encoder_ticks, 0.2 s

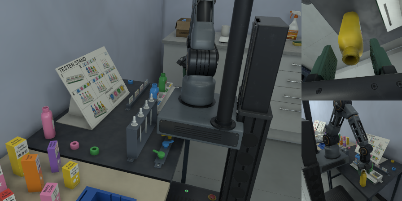R joints 76 23 126 -1 31 -146, 146 -350 124, -1 0 -100, 94 -34 -1, 58. Torso joints 545. Base. Camera -46 993 609, 27 -86 -44, -95 -31 2
2914,2314,3479,2041,2403,389,58,545,0,0,2048

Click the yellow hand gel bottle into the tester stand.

2914,2361,3482,2045,2350,389,58,545,0,0,2048
